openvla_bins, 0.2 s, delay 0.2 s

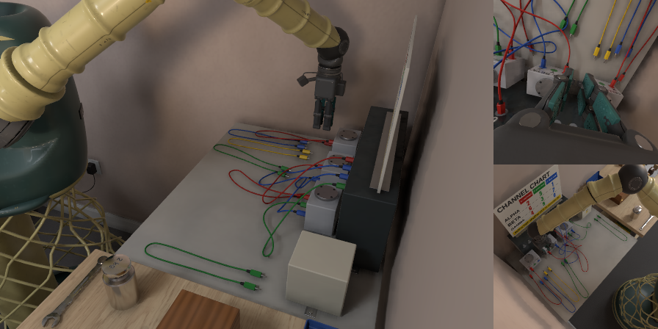R 228 -128 1158, 0 84 55, 37 -51 78, 20. Base. Camera 709, 0 -83 -55

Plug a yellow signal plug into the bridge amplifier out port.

129 141 147 128 128 128 45 128 128 128
